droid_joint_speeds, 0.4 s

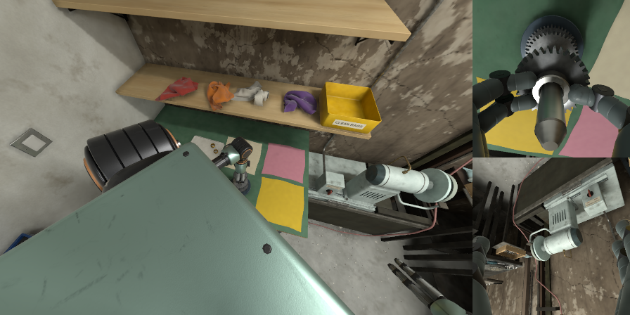R joints -27 76 141 32 -62 -31, 418 -327 1163, 57 1 -82, 0 100 1, 126, tips 0 -75 146, 12 74 147, -12 74 147. L joints -11 18 105 18 -93 -131, 360 316 943, 0 -1 -100, 71 70 -1, 27, tips 0 24 130, 12 -21 130, -12 -20 131. Torso joints 943. Base. Head 49 57. Camera 99 52 1691, 36 41 -84, 75 -66 0

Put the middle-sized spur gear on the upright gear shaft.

[0.00, 0.00, 0.00, 0.00, 0.00, 0.00, 0.00, 0.000, 0.000, 0.000, 0.000, 0.000, 0.000, 0.000, 0.000, 0.000, 0.00, -0.03, -0.09, -0.03, 0.08, -0.03, 0.90, 0.000, 0.000, 0.000, 0.000, 0.000, 0.000, 0.000, 0.000, 0.000, 0.000, 0.000, 0.000, 0.000, 0.00, 0.00]
